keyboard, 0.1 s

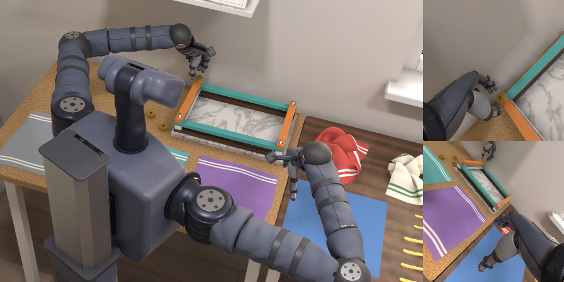R 310 1213 1144, 0 100 0, -4 0 100, 96, tips 15 -12 123, 21 106 124, 4 106 125, -13 107 122, -28 104 102. L 54 1258 1651, -1 100 0, -50 0 -86, 36, tips 15 -21 124, 23 -72 126, 6 -73 125, -10 -40 66, -22 -39 60. Base. Camera 2144, 5 69 72, 100 -8 0

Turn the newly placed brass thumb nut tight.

L> q1
